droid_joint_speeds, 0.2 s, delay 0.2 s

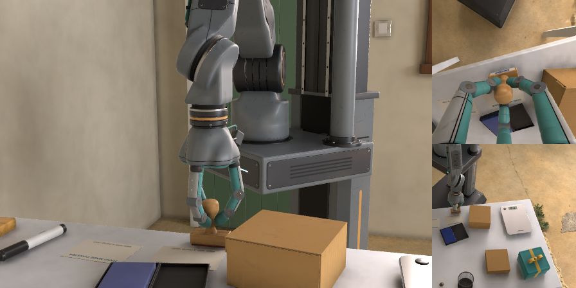R joints -46 39 110 -9 36 -53, 383 338 46, 0 0 -100, 0 100 0, 11, tips 0 -14 145, 11 7 145, -11 7 145. Torso joints 482. Camera 744 1018 312, -47 -86 -19, -87 48 -1

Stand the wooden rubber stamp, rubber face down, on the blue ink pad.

[0.00, -0.08, 0.00, -0.03, 0.10, -0.03, 1.00, 0.000, 0.000, 0.000, 0.000, 0.000, 0.000, 0.000, 0.000, 0.000, 0.000]
